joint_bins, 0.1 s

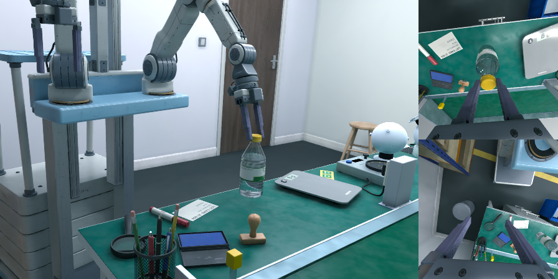R joints 33 -5 113 0 73 -33, 527 -344 401, 0 0 -100, 0 100 0, 80. L joints -6 31 105 5 24 -10, 785 121 213, 33 -7 -94, 21 98 0, 35. Torso joints 717. Camera 1401 -794 486, -63 73 -26, 75 66 5

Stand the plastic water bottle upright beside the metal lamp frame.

128 128 128 128 128 128 255 125 140 105 125 139 134 81 128
